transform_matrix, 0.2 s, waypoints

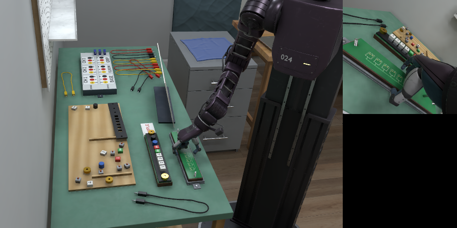R 238 -271 20, 4 3 -100, 71 -70 1, 38, tips 13 5 95, 13 75 96, 5 37 58, -8 34 52, -18 34 46. Base. Camera 1223 226 896, -73 -42 -54, -54 84 7
matrix: 0.703 0.710 0.040 0.238 0.709 -0.704 0.031 -0.271 0.050 0.006 -0.999 0.020; gripper: 0.038; thumb: 0.013 0.005 0.095; index: 0.013 0.075 0.096; middle: 0.005 0.037 0.058; ring: -0.008 0.034 0.052; little: -0.018 0.034 0.046
base: 0.000 0.000 0.000

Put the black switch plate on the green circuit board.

matrix: 0.703 0.710 0.038 0.238 0.709 -0.704 0.032 -0.271 0.049 0.005 -0.999 0.020; gripper: 0.039; thumb: 0.013 0.005 0.096; index: 0.012 0.075 0.097; middle: 0.005 0.037 0.061; ring: -0.008 0.034 0.055; little: -0.017 0.032 0.048
